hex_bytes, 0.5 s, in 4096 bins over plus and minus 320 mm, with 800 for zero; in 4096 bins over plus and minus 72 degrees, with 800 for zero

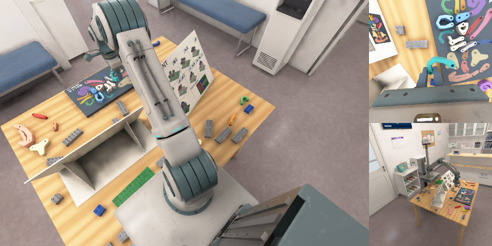R -319 626 659, 1 100 -1, -58 1 81, 14. Base. Head -44 58. Camera 788, 0 85 53, 100 0 0

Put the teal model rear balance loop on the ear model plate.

92994B9F77FC7F85B1EE9800800800800800
